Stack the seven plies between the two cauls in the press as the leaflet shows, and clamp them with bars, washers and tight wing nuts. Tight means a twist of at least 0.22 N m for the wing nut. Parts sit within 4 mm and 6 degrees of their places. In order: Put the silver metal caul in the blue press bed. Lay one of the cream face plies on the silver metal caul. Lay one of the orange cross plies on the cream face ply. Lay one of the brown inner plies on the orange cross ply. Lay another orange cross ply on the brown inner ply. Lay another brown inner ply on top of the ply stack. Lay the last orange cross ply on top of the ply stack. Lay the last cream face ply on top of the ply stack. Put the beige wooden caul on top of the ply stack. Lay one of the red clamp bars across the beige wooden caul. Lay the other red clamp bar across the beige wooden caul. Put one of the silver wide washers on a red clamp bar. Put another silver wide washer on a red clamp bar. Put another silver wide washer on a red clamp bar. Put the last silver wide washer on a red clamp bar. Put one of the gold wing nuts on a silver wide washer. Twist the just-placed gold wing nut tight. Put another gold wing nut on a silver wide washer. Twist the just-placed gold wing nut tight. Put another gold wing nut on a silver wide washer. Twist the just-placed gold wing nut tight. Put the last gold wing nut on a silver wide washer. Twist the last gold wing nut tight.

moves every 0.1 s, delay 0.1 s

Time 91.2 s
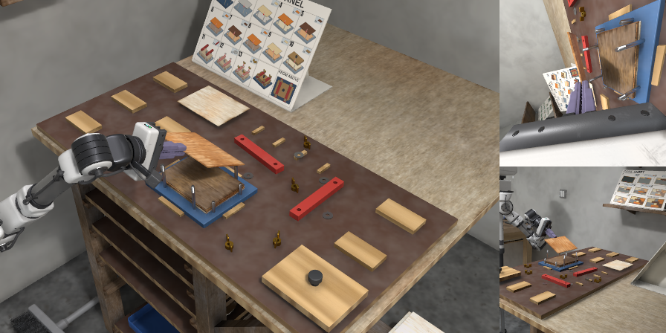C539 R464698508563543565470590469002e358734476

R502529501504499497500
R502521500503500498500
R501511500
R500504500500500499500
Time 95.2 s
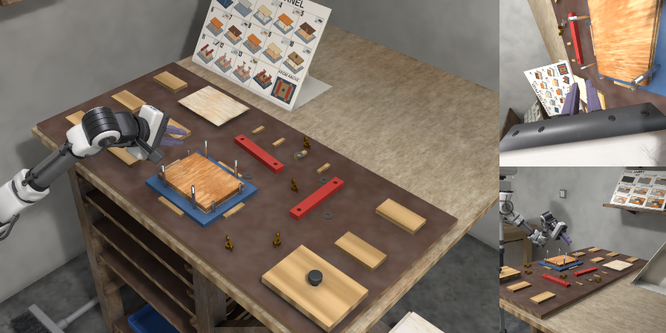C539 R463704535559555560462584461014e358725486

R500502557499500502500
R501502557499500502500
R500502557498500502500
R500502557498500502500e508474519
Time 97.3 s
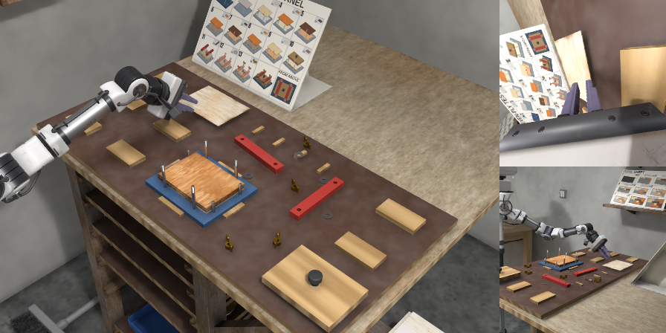C539 R464723591555563556456578455014e368710498

R505513504
R505508505
R505506506
R505503506
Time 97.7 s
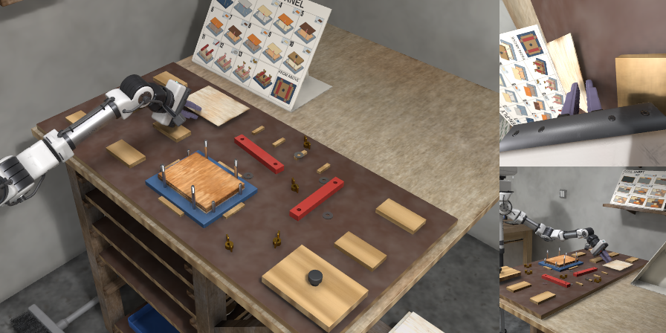C539 R466729593555563556456578455014e372711498

R505501505
R505499505502500498500
R505496505504500495500
R504492504507500493500
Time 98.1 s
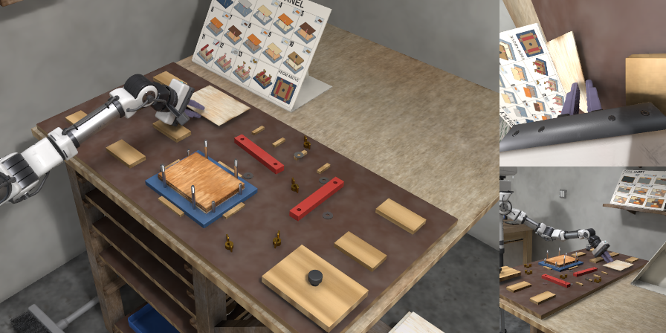C539 R469729595556561557457579457014e373711498

R503489503509500491500
R502489503510500490500
R502490503510500490500e494512491
R503492502509500491500e496510492
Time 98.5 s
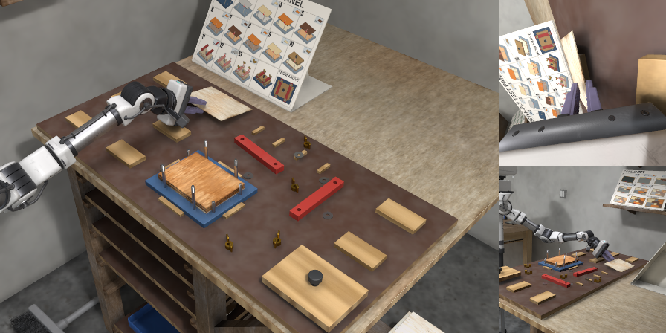C539 R470725596563545563468589468014e371716495

R502493501507500493500
R501496501504500496500
R500498501502500498500
hold
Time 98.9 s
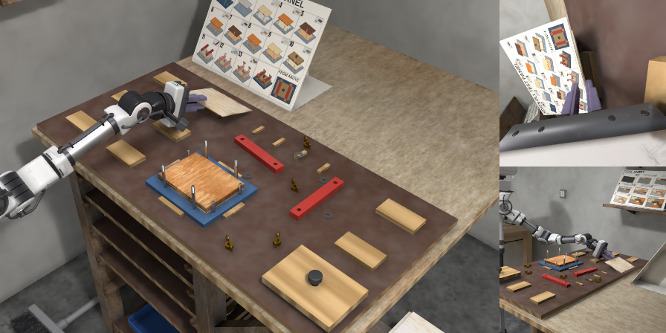C539 R470723597566535567475594475014e370719493

R500500500500500500487
hold
hold
hold
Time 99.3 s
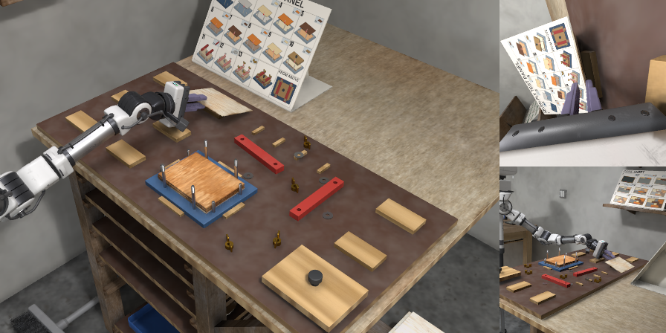C539 R470723597566534567476594476014e370719493

hold
hold
R500499500
R500494500
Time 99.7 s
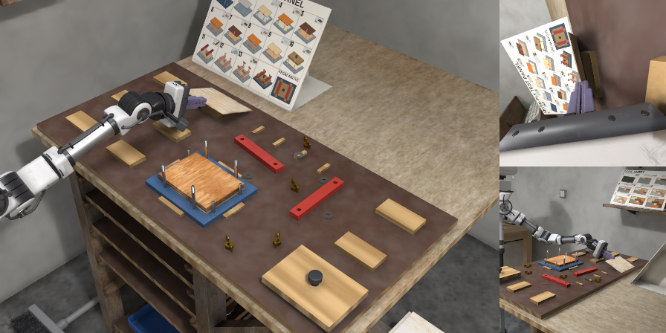C539 R470723597566534567476594476000e370719493

R500488500
R500479500
R500473500
R500475500
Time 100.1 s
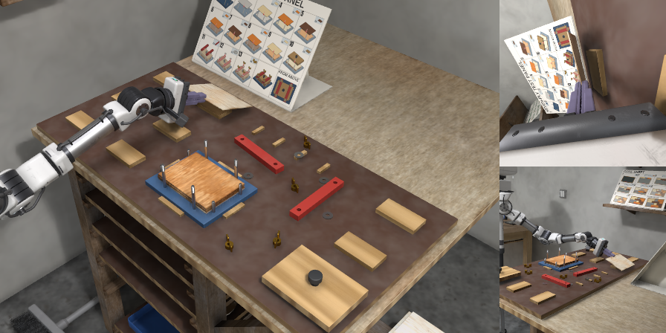C539 R470718597566534567476594476000e370717494

R500484500
R500492500
hold
hold
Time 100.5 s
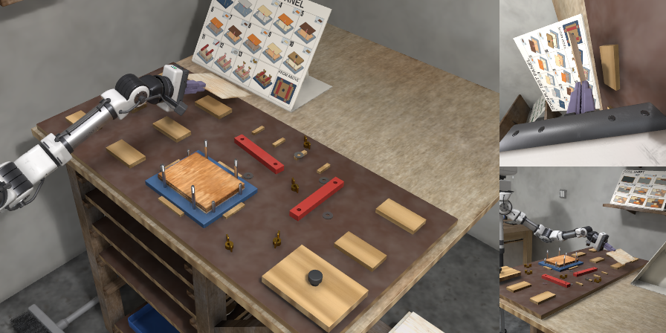C539 R470710597566534567476594476000e370714496

hold
R499496494
R499491487
R498484475
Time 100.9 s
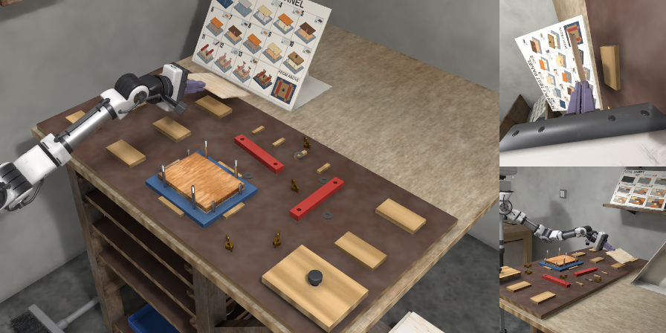C539 R470709595566534567476594476000e370715496

R498479466
R497479459
R496482455499500501500
R496486450498500502500
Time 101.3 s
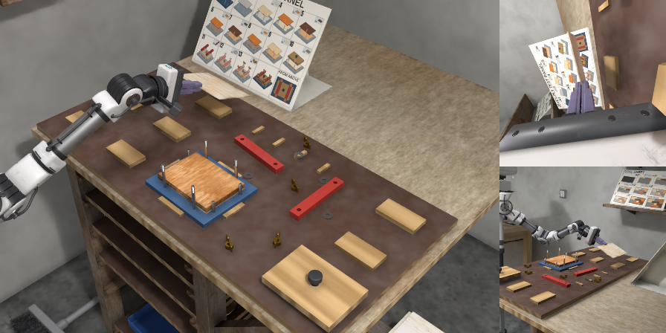C539 R469701580566534567476594476000e366719492

R496488447498500502500
R496492446497500502500
R496494446497500502500e495511490
R496495446497500503500
